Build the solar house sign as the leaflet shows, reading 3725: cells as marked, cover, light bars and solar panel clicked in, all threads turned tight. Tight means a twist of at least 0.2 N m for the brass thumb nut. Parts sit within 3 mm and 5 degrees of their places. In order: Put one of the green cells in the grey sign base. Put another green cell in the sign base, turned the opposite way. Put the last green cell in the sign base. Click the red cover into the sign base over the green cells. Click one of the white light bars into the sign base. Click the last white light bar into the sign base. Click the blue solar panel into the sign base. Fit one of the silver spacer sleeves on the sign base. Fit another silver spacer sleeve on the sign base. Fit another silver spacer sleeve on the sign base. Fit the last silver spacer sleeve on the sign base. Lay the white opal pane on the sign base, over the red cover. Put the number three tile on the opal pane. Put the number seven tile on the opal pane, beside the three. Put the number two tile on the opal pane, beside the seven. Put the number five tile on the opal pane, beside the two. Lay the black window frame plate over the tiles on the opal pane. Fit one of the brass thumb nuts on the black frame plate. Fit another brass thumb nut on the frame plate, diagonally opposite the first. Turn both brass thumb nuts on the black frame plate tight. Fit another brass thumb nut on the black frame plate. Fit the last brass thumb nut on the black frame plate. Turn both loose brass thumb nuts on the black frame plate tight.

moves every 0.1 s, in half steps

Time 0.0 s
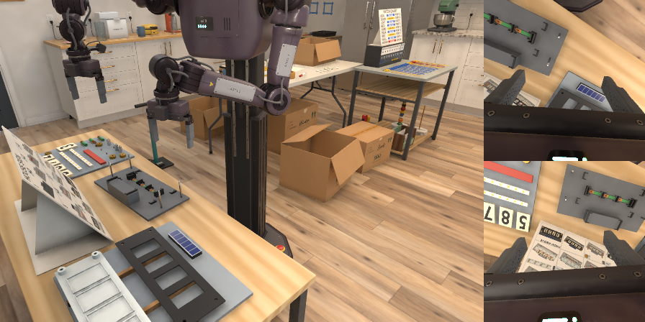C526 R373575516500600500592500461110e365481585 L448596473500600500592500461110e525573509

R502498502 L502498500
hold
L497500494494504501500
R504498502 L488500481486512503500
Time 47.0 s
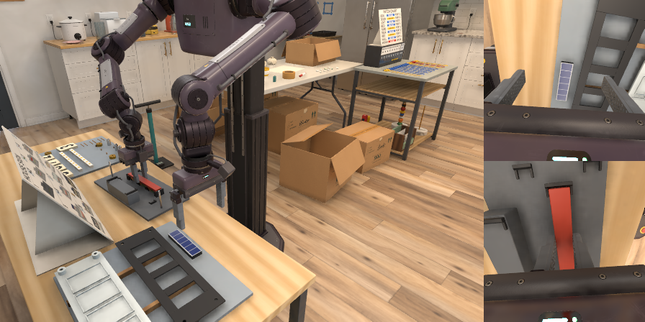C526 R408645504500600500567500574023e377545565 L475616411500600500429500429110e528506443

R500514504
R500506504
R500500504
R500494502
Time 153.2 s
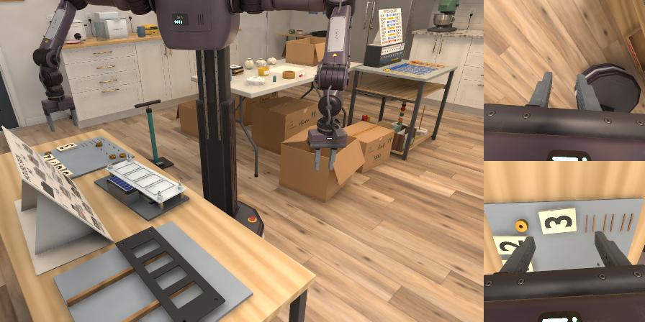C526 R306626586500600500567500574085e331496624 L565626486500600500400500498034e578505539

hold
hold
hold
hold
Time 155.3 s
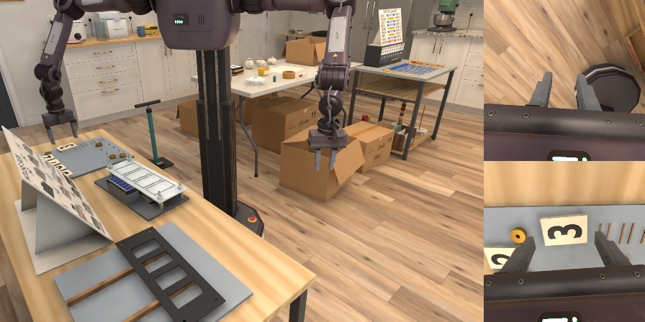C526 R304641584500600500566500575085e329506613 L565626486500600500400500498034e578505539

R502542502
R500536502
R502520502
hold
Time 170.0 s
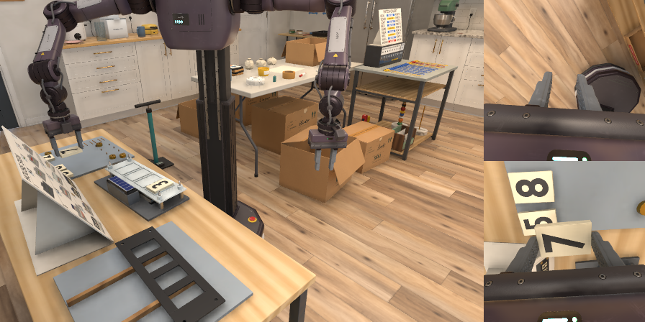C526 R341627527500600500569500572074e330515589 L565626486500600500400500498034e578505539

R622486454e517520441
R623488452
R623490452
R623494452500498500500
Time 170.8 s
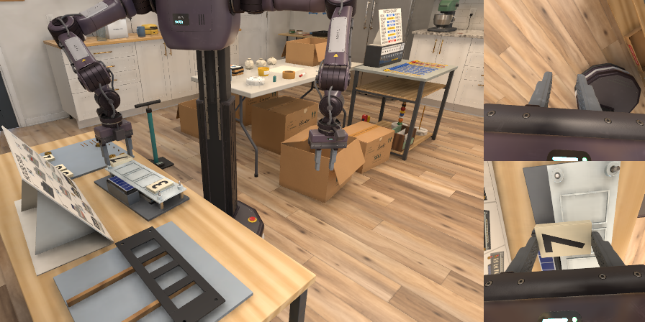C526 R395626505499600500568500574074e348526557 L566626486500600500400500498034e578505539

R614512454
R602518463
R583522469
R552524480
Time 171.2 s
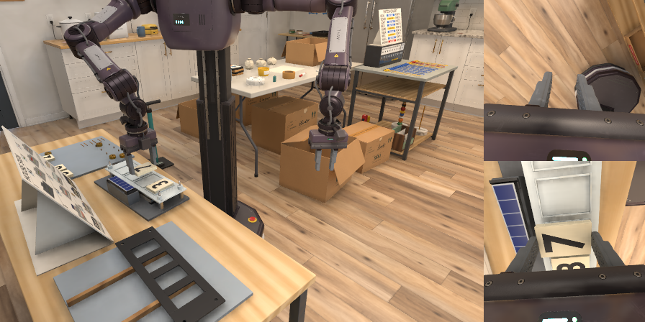C526 R416631496500600500567500574074e366532544 L566626486500600500400500498034e579505540

R527522490
R510514499
hold
hold
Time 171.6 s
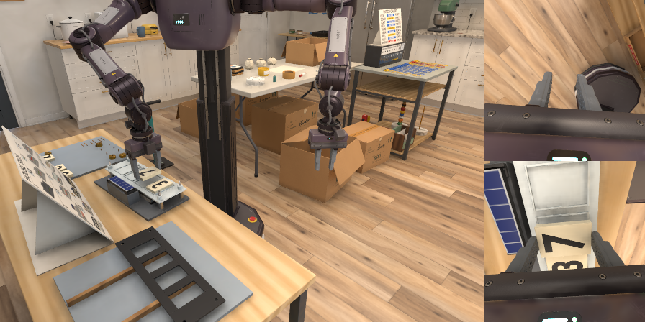C526 R419633495500600500567500574074e370534543 L565626486500600500400500498034e579504540

hold
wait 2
R496498502
hold
hold
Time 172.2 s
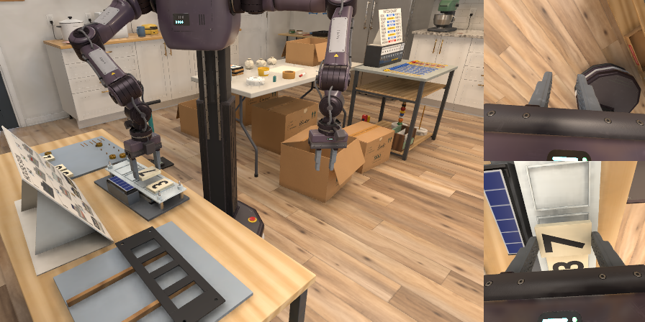C526 R418633495500600500567500574074e370534543 L566626486500600500400500498034e579505540

hold
R500506500494500497500
R498514500490500497500
R498518502492500497500
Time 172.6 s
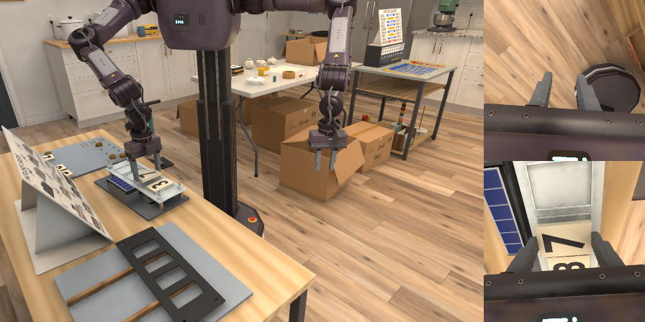C526 R418636495501600496567503574074e368535544 L566626486500600500400500498034e579505540

R498514504492498497500
R498510502
R500508502498500500500
R499504506
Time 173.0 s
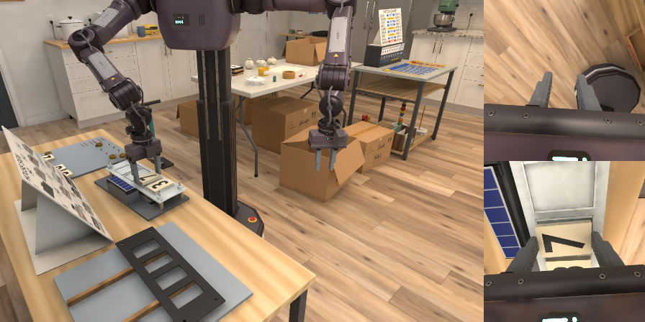C526 R418638495502600493567504574074e368536545 L566626486500600500400500498034e579505540

R499502510
R497502510504500500500
R497504506508500501500
R498506502510500503500
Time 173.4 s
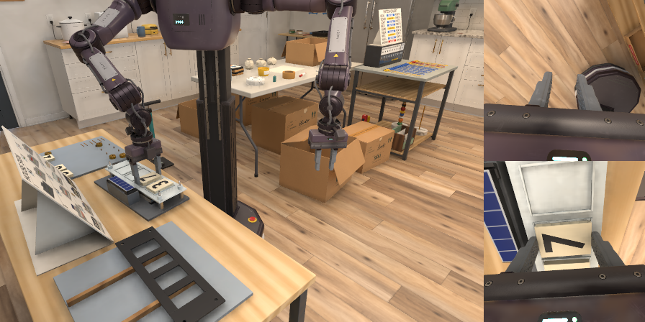C526 R418639496501600497567501574074e369536545 L566626486500600500400500498034e579505540

R498504500508500503500
hold
hold
hold
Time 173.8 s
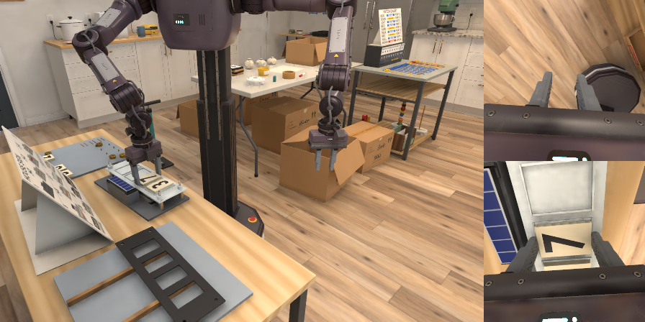C526 R418639496500600500567500574074e371536544 L566626486500600500400500498034e578505540

R500500502500500500510
R500500502500500500506
hold
hold
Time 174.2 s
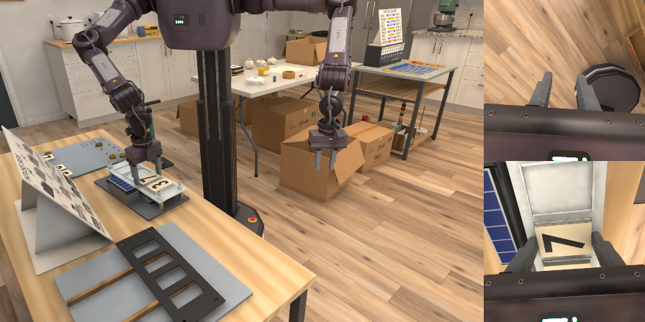C526 R418639496500600500567500574080e372537543 L566626486500600500400500498034e578505540

hold
hold
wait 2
R492482505
R479464510
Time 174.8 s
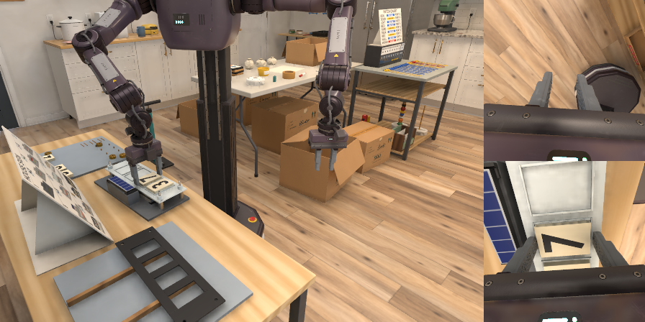C526 R418638496500600500567500574080e370536544 L566626486500600500400500498034e579505540

R448460524e448474516
R418466539500502500500e427470534
R395476551
R385482554500502500503
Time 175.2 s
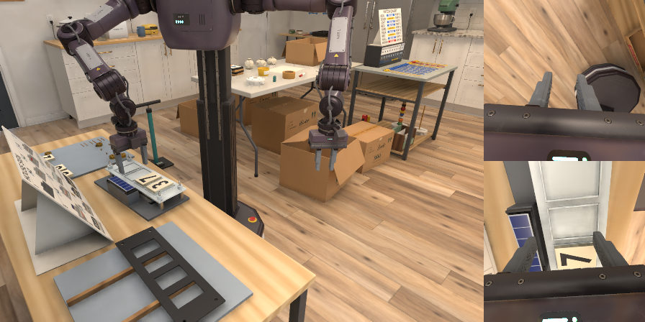C526 R402631503500600500568500574080e355530552 L566626486500600500400500498034e578504540

R383486556500504500500
R385488556
R383492556
R383496556500502500500e452466572
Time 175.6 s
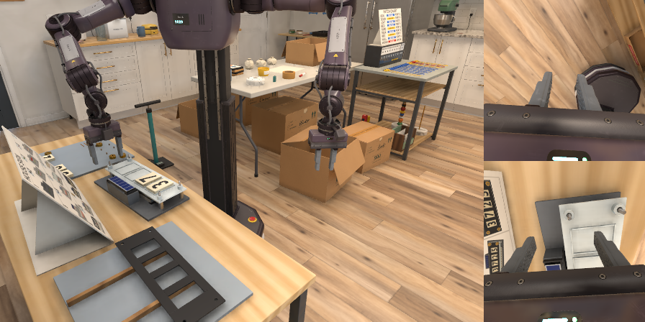C526 R376628515500600499569500572083e339524570 L566626486500600500400500498034e578504539

R383498558e460466569
R383498556500504500500e468472569
R383500556e474472566
R381502556500502500500
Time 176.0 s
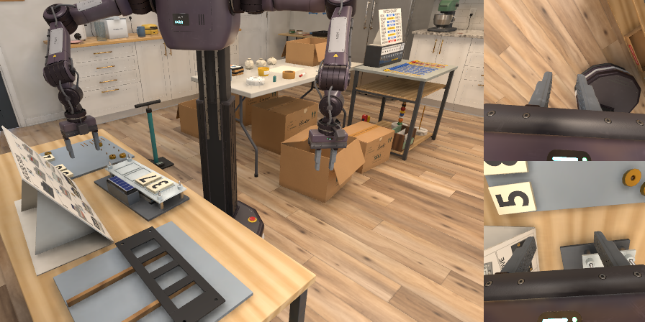C526 R350628528500600500571500571083e331517586 L565626486500600500400500498034e578505539

R383504554500502500500
R383506556
R383508556500502500500
R383512556500504500500
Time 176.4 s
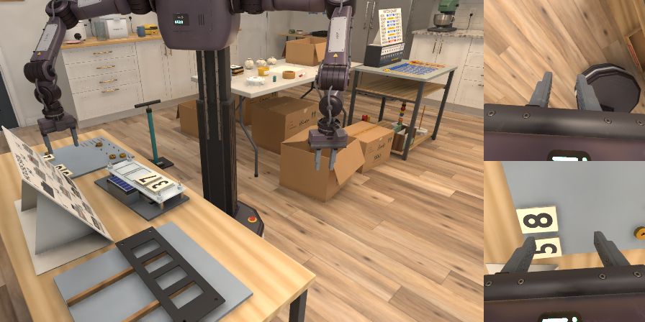C526 R324630540500600500572500570083e329513597 L565626486500600500400500498034e578505539

R385516554
R391520553
R406522546500502502500
R426526538
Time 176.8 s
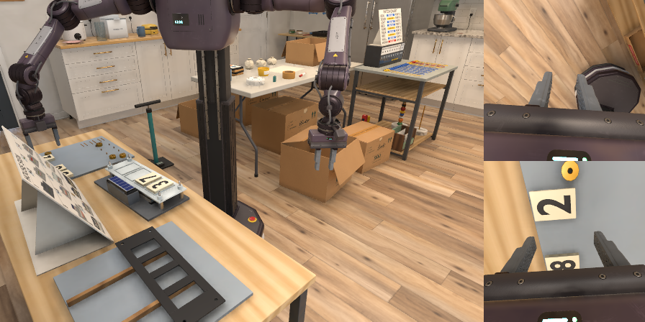C526 R300634551500600500573500569083e329514598 L565626486500600500400500498034e578505539

R452526524
R475524512
R489514507
hold
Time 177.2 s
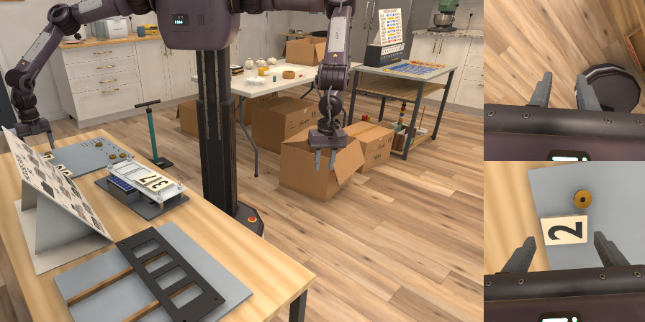C526 R293640554500600500573500568083e330518595 L565626486500600500400500498034e578505539

R502498502
hold
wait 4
R502498500
hold
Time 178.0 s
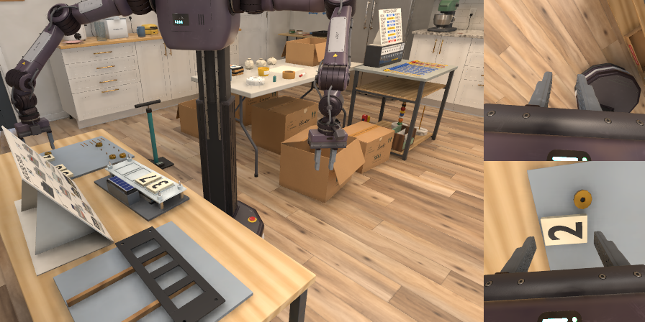C526 R293639554500600500573500568083e330518595 L565626486500600500400500498034e578505539

hold
R502500502
hold
R502510502e503504486
R502528502
R502538500
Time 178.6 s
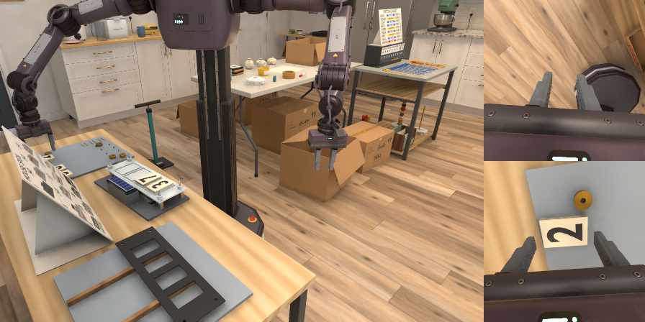C526 R293643554500600500573500568083e331519593 L565626486500600500400500498034e578504539

R502540502500502500500
R502528502
R502512502
hold
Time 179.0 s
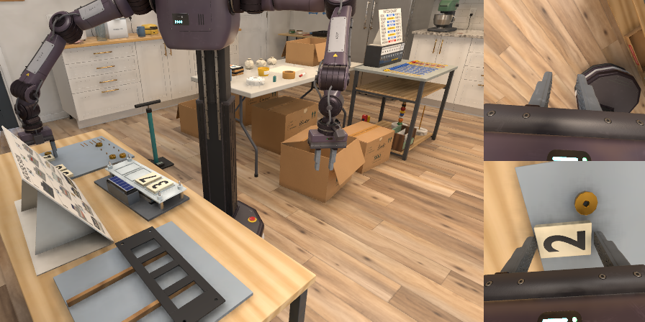C526 R294649554500600500574500568083e333524589 L565626486500600500400500498034e578504539

hold
R500498502500500500460
R500498502500500500460
R500498500500500500460
hold
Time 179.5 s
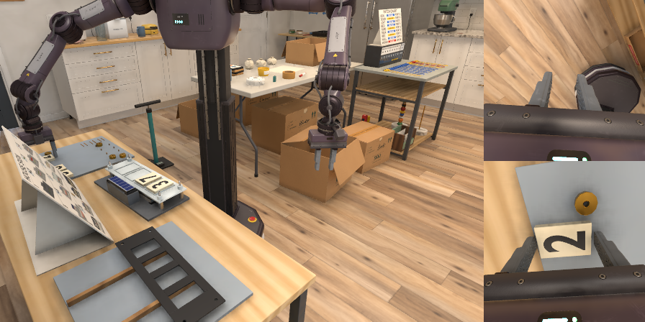C526 R293649554500600500574500568083e333524589 L565626486500600500400500498034e578504539

R502498502
R502498502500500500490
R502498502500500500490
R500498502498500500490
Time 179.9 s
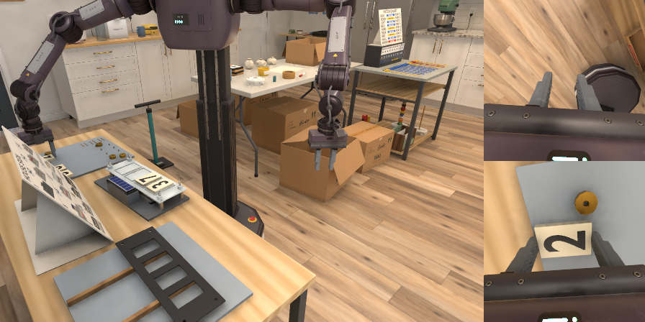C526 R294649554500600500574500568074e333524589 L565626486500600500400500498034e578504539

R500498502
R502498502500500500500
hold
hold
hold
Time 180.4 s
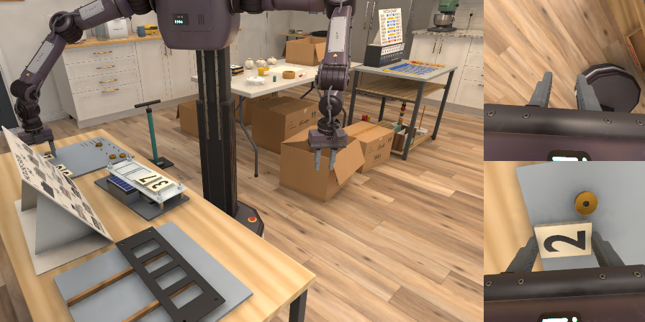C526 R294649554500600500574500568074e333524590 L565626486500600500400500498034e578504539

R502478500
R508454499
R533436489500498500500
R564430475
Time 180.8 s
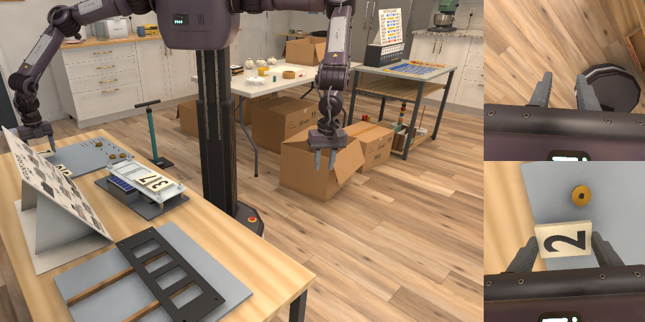C526 R297641553500600500573500568074e330517595 L565626486500600500400500498034e578504539

R593438464500498500500
R610452455
R619464452500496498500
R621472452e500498478
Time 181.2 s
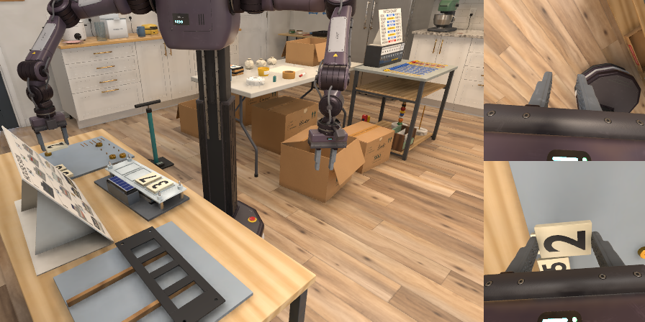C526 R319629543500600499572501570074e329512600 L565626486500600500400500498034e578505539

R623480452
R623484450500498500500
R623488452500496500500
R623492452500496500500
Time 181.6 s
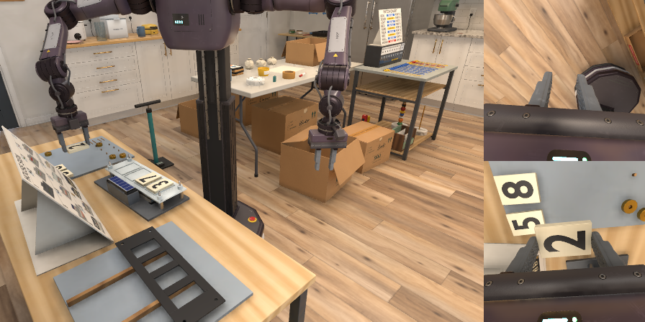C526 R346626532500600500570500571074e330514591 L565626486500600500400500498034e578505539

R621494450
R621498450500496498500e529530418
R623502450e540530409
R621504452500498500500
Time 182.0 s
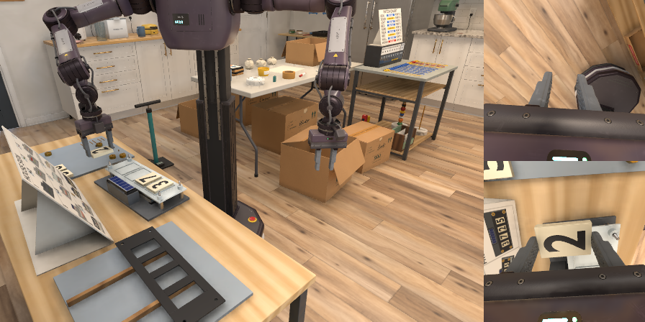C526 R373626520500600500569500573074e336521574 L565626486500600500400500498034e578505539

R620508454500498500500
R614514454500496500500
R600518461
R581520469
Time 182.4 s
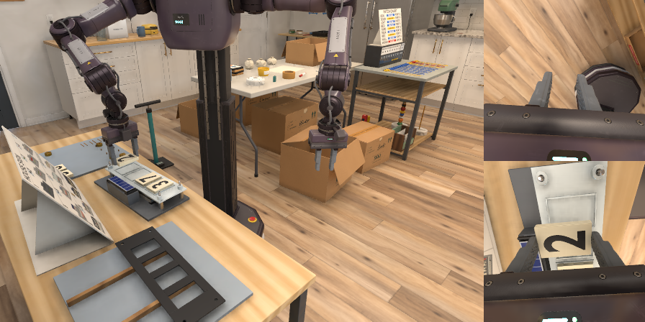C526 R398629510500600500567500574074e349529557 L566626486500600500400500498034e578505540

R554524481
R529524490e530510477
R510514497
hold
